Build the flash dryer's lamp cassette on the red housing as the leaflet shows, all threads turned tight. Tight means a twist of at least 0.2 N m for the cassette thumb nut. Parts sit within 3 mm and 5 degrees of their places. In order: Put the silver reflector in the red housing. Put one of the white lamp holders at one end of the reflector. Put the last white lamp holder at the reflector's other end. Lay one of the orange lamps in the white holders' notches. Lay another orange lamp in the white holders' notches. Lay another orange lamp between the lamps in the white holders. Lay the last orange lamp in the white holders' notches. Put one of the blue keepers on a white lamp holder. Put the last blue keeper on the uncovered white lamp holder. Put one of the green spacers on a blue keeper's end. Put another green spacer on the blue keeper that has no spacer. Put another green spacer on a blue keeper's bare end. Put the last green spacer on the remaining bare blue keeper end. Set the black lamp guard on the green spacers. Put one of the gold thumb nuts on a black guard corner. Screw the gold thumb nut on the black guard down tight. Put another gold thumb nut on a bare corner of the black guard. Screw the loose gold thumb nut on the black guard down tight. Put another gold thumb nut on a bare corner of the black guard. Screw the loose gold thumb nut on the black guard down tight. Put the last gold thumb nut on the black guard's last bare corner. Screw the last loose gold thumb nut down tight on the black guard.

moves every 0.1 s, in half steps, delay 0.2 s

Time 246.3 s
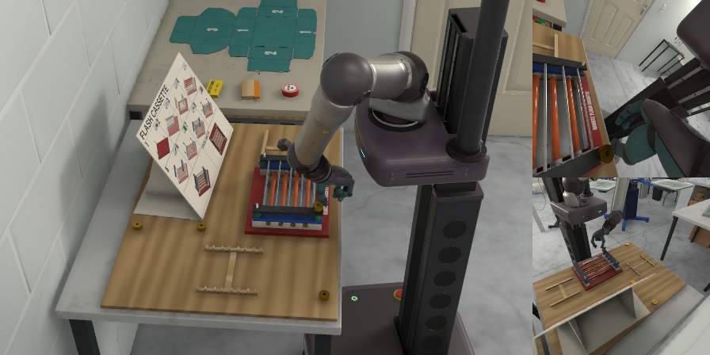C539 R542813601500600500578500563027t515531623i524572626m506572625r490540566l479539559e539685540

R471500502t500492501
R477500513t504495501
R483500521t507498501
R493500527t508500501
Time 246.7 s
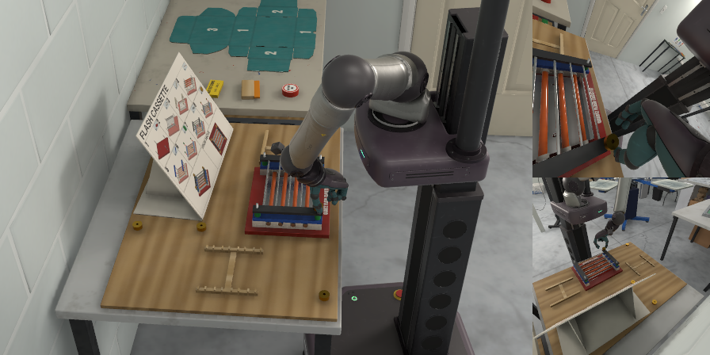C539 R537813599500600500577500564038t507520624i524572626m506572625r490540566l479539559e540686539

R502500531t509503501
R514500529t509506500
R523500525t507509500
R531498514t504512499
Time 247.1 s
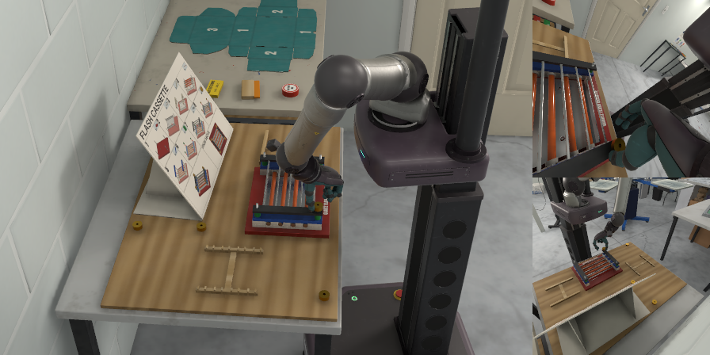C539 R535813602500600500577500564045t513513625i524572626m506572625r490540566l479539559e537686541

R534498501t500513499
R533498491t496512498
R526500480499500498500t494509499
R513500473t491503499
